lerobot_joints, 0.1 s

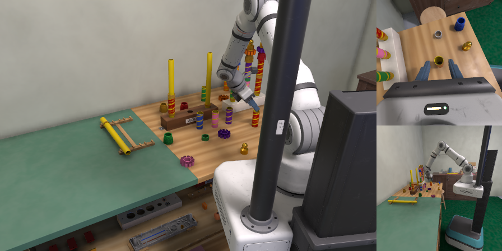R joints -8 46 102 -57 47 -47, 623 -62 886, 11 -61 -79, -99 -17 0, 47. Torso joints 531. Base. Camera -639 410 1547, 85 -13 -50, -14 -99 1
{"j1.pos": -7.7, "j2.pos": 46.1, "j3.pos": 101.6, "j4.pos": -57.0, "j5.pos": 47.4, "j6.pos": -46.5, "grip.pos": 42, "t1.pos": 531.3, "forward.pos": 0.0, "left.pos": 0.0, "turn_left.pos": 0.0}

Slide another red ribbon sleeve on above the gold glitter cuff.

{"j1.pos": -7.5, "j2.pos": 46.7, "j3.pos": 101.4, "j4.pos": -57.5, "j5.pos": 47.0, "j6.pos": -46.1, "grip.pos": 42, "t1.pos": 531.1, "forward.pos": 0.0, "left.pos": 0.0, "turn_left.pos": 0.0}
